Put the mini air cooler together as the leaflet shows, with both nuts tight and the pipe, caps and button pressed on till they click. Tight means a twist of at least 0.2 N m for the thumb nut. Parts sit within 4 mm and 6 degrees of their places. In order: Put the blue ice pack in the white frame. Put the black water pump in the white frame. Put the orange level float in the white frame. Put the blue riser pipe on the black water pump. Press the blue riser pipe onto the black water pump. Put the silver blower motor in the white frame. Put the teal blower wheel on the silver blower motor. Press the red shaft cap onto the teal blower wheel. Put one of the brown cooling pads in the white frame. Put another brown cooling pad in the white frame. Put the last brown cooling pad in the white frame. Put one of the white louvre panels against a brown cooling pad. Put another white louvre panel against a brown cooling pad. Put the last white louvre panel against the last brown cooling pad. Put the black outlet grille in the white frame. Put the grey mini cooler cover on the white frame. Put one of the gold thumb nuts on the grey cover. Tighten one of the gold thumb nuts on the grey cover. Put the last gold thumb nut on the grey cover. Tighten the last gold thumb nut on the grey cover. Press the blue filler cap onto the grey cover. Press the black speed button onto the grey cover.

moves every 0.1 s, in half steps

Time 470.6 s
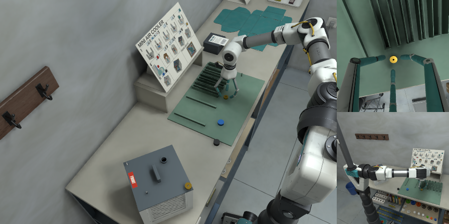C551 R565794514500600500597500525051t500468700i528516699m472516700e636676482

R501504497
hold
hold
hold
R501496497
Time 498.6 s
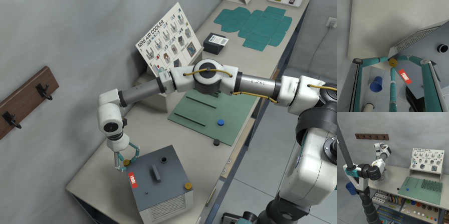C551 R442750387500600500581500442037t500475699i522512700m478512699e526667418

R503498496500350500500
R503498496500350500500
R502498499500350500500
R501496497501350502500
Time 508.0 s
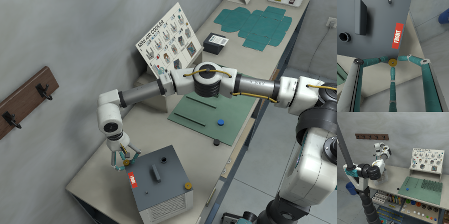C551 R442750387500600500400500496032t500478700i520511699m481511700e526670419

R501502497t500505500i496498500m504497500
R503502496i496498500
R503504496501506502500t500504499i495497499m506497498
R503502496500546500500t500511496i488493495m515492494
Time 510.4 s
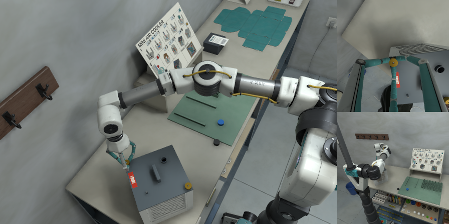C551 R442752386500600500596500472020t500484698i517506698m490510698e525668418

Ri469491488m521480489
hold
Ri469492488m521478489
Ri468492487
R504500500500502500500
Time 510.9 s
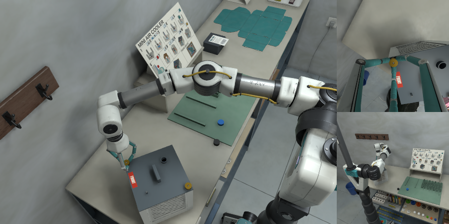C551 R442752386500600500593500463020t500484698i517506698m489510698e525667418

R504500500500510500500i467493487m521477488
R504500500500520500500
R504500498500526500500
R503500496500528500500t501519493i470495488m523475487
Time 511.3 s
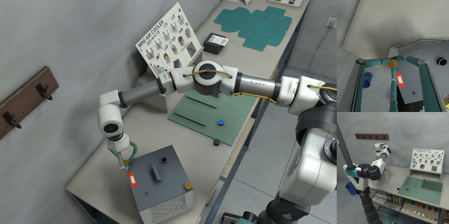C551 R442752387500600500588500453019t500485698i515505697m487511699e526667418

R503500496500530500500
R503500496501530502500t501519493i470497489m522474487
R502500495501530502500t501519493i469499489m521473487
R500500496502528499500
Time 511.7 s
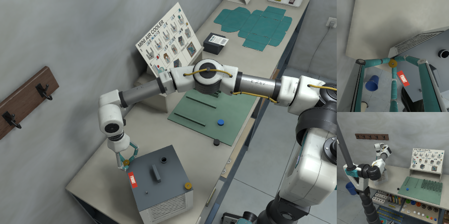C551 R442752387500600500579500438019t500485698i515504697m488512699e526667419

R500500496502520499500t501519494i468501489m520470487
Rt501519494i468503489m519469487
Rt501519494i467504489m518467487
R502500495500502500500
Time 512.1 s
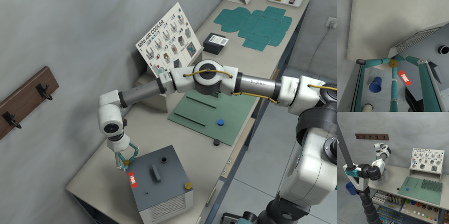C551 R442752387500600500575500434019t500485698i515503697m488512699e526667418

Rt501519493i467505488m518466486
R502500495500504500500
R502500495500510500500
R500500496500518500500
R499500494500522500500
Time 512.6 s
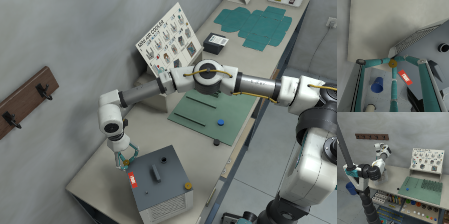C551 R442752387500600500571500430019t500485698i515503697m488513699e526667418

R501500493500524500500
R501500493500526500500t501519493i467505489m518465486
R502500495500524500500t501519493
R502500495502518499500t501519493
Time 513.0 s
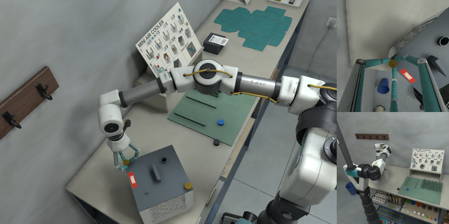C551 R442752387500600499562500422019t500485698i515502697m489513699e526667418

Rt501519493
Rt501519493
Rt501519493
Rt501519493
R499500494500504500500t501519493
R499500494500510500500t501519493
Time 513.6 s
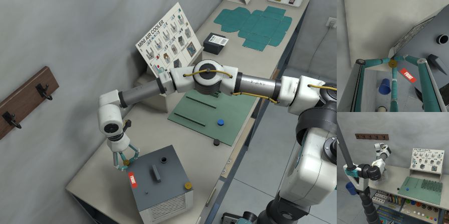C551 R443752387500600500560500420019t500484698i515502697m489513699e526667418

R499500494500518500500t501519493
R502500495501524502500t501519493
R502500495501526502500t502519493
R502498495500526500500t502519493
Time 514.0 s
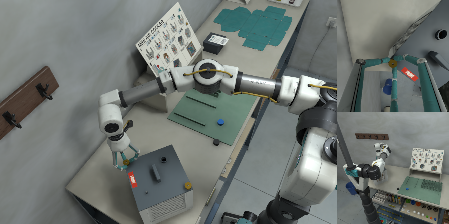C551 R443752387500600500551500414019t500484698i514501697m489514698e526667418

R499498494500524500500t502519493i469508490
R493498492500518500500t502518494i472510491m518464486
Rt502518494i473510492m518464487
Rt502517494m517465487
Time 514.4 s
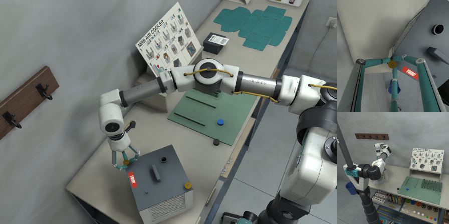C551 R443752387500600500541500409018t500485698i512499697m489515699e526667418

Rt502516495i474511493m516465488
Rt502515495i475511493m515466488
R495498491500496500500t501511497i484502495m516479492
R495498491501474502500t500504499i494502499m504492498
R496498493501450502500t500499500i500501500m499500500
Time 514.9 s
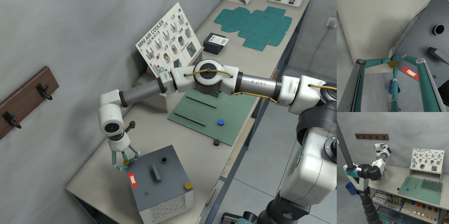C551 R443752387500600500544500410019t500485698i514498697m490515698e526667418

R498496492501440502500i500502500m498500501
R498496492500438500500t500499499i500502499m498500500
R499494494500426500500t500499499i500501499m497501500
R500492496500406500500t500495500i503505500m494502500
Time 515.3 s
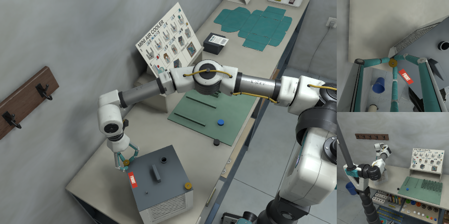C551 R442752387500600500570500429024t500482698i518501697m487516699e525667418

R501492497500390500500t500493501i504509501m493499500
R502492499500392500500t500494502i504511502m494497501
R504494498500422500500t500498501i502507501
Ri501502501
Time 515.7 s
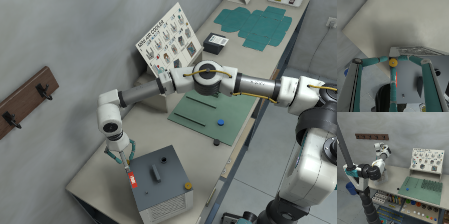C551 R442751387500600500598500482037t500475699i522512699m479514699e526668418

Rm499499500
Rt500500501
R501498497
Rt500502500i497499500m502498500
R501500497t500506500i495498500m504497500
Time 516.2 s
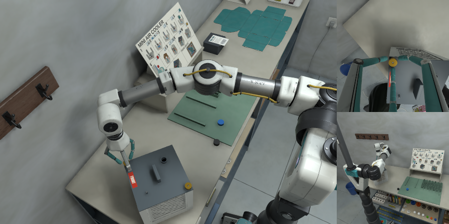C551 R442750387500600500600500492037t500476700i522512700m479513700e526668418

Rm504497500
R501502497t500505500i496498500m504497500
R501502497t500503499i496498499m504498499
R503502496t500511497i487492496m513493496
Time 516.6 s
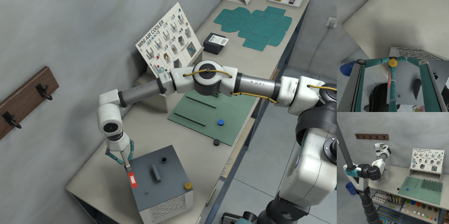C551 R442751387500600500600500492024t500482699i516510699m483509700e526668418

R503502496t500515495i482489493m519489493
hold
R502502499501502502500t500511496i485492494m515493494
R502502499501514502500i486492495m514493495
